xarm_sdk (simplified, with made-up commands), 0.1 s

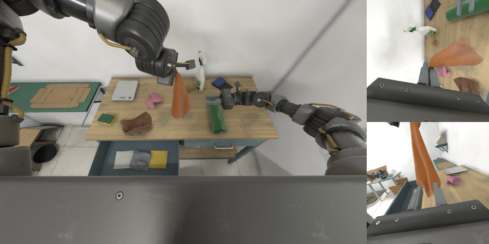R 558 -136 1071, -1 100 -7, 100 1 0, 27. L 561 37 1244, 71 -17 -69, -66 21 -73, 2. Base. Head 0 59. Camera 118 -1 1574, 52 0 -86, 0 -100 0
right.set_servo_cartesian([558.4, -136.1, 1071.0, 178.4, -85.9, 92.1])
right.set_gripper_position(207)
left.set_servo_cartesian([561.3, 37.1, 1244.0, -133.5, 2.0, -105.5])
left.set_gripper_position(15)
base.move(0.0, 0.0, 0.0)
head.move(-0.1, 58.9)

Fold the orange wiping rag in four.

right.set_servo_cartesian([558.6, -135.9, 1070.9, 178.6, -85.9, 91.9])
left.set_servo_cartesian([564.4, 36.6, 1244.8, -133.5, 8.8, -110.0])
left.set_gripper_position(0)
